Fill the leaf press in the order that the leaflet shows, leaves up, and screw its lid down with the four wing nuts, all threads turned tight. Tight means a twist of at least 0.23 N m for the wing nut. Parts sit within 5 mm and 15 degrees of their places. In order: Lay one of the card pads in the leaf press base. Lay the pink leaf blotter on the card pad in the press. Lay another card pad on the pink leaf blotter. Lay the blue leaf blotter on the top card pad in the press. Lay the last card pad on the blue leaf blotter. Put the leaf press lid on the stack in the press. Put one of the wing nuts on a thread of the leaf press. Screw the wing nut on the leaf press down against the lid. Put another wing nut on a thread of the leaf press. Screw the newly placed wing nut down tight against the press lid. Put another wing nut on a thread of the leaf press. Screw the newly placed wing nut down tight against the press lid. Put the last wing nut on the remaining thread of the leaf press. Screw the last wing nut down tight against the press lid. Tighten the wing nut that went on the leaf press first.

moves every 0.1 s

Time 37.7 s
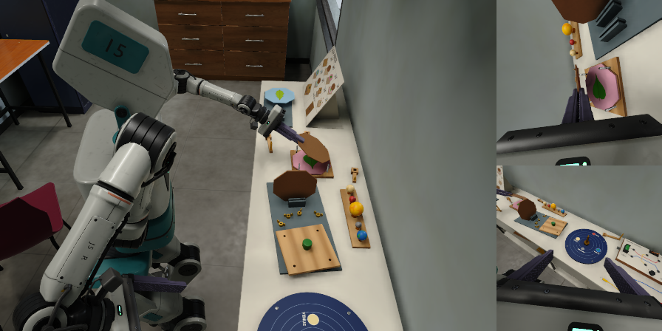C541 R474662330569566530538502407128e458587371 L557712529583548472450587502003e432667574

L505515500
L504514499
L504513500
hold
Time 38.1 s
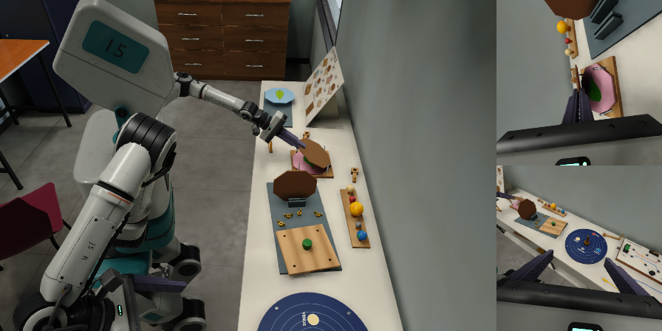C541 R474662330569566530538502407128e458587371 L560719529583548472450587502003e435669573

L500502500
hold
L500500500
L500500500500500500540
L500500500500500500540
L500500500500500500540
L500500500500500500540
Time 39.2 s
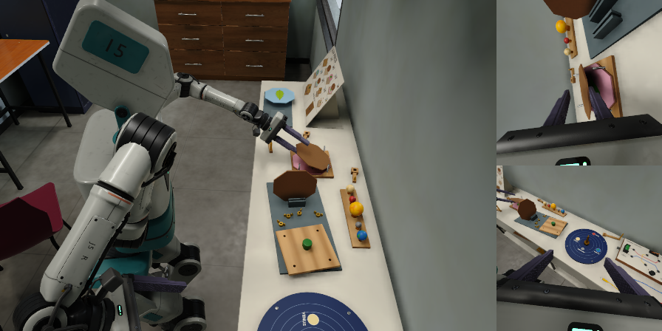C541 R474662330569566530538502407128e458587371 L560719529583548472450587502057e435670573

L500500500500500500540
L500500500500500500540
L500500500500500500529
hold
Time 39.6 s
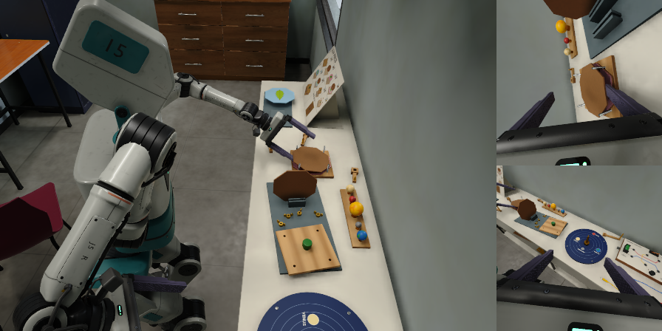C541 R474662330569566530538502407128e458587371 L560719529583548472450587502127e435670573

L499500500
L494500500
L489498500
L488492500
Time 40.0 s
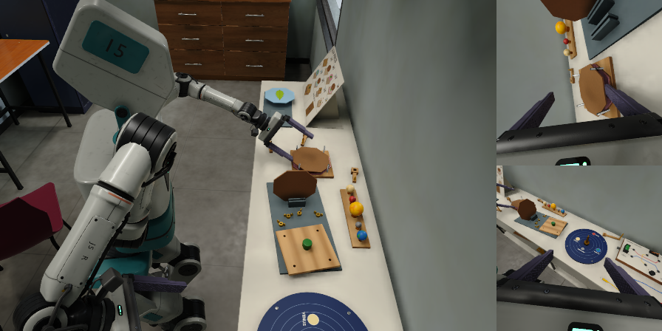C541 R474662330569566530538502407128e458587371 L557719529583548472450587502127e432669574

L488486501
L490482500
L493481500
L496487500
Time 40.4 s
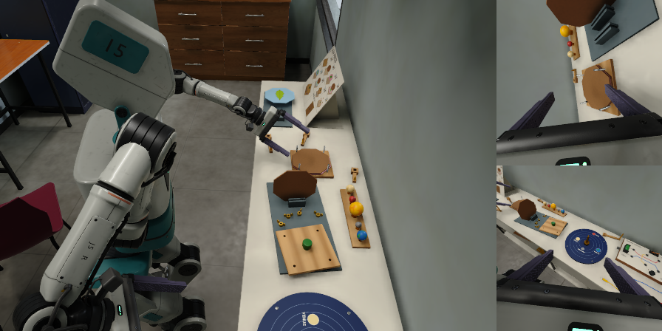C541 R474662330569566530538502407128e458587371 L553713529583548472450587502127e428667576

hold
L500500500
hold
L500500500
hold
R501500500501501501500 L500499501500499500460
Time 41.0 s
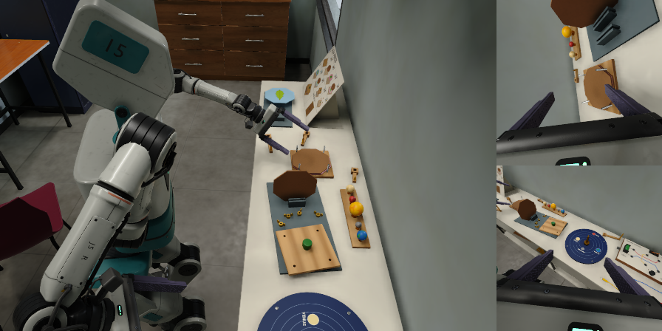C541 R474662330569566530538502407128e458587371 L552710529583548472450587502127e427666576

R507500502504507503500 L500491507500499499460
R514501504507514506500 L499481515500498499460e492489503
R523502506512523511500e531512531 L500470526500497498460
R531503508516532514500e538520543 L500462533501496497471
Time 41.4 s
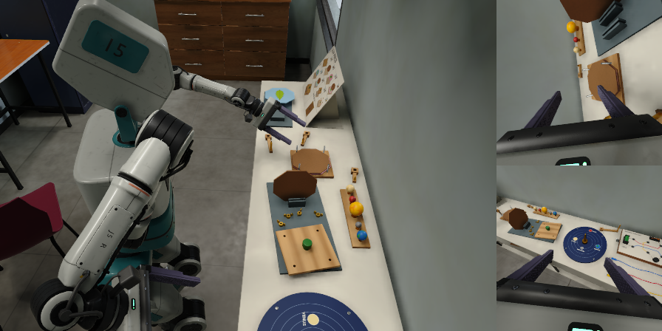C541 R480663331568570523516516403128e467590379 L552702536585547474452588501087e424663577

R535506510518537513500e541530549 L499460537501495497500
R535508510518539512500e538538550 L499460538501495497500
R535511509517539510500 L499460539501495497500
R533512508516538507500 L499462541501495497500
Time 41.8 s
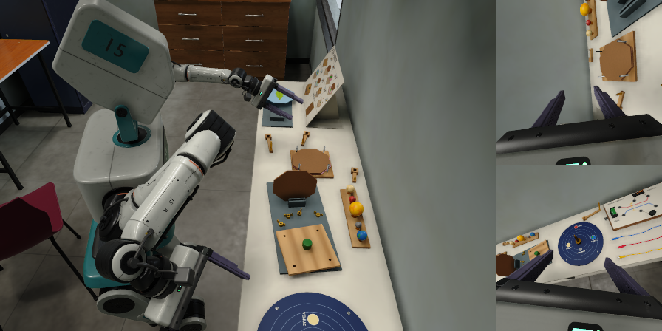C541 R496666336561579505457538418128e484606401 L552684553588543482456590499073e418659578

R526510507513532504500 L499464542501494497500
R519507505509523503500e516537523 L499465542502494496500
R510504503505513501500e512526510 L499472536502495497500
R504502501 L500481527501496498500
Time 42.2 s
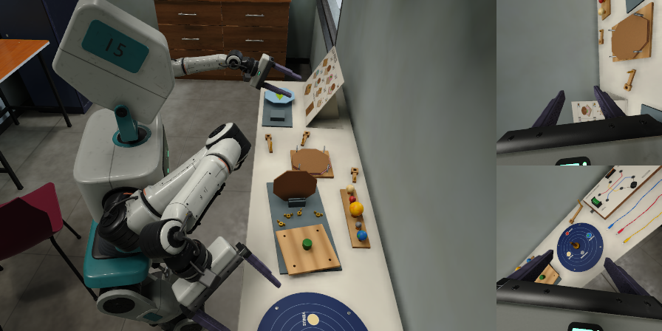C541 R505670338557582495430545445128e491621412 L551670570591540490460592497073e416657578

L500490515
hold
hold
L500500499
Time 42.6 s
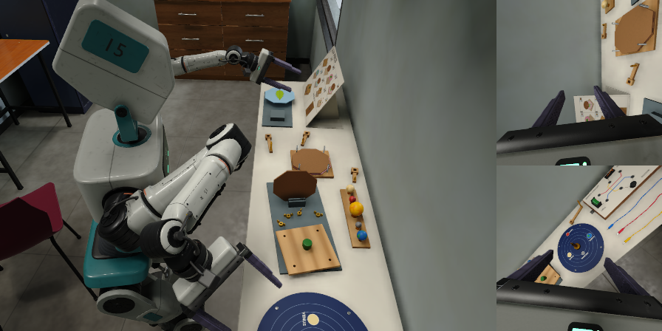C541 R505670338557582495430545445128e491621412 L551667574592539492461592497073e416657578

hold
Re507510496
Re514520492
Re516523490
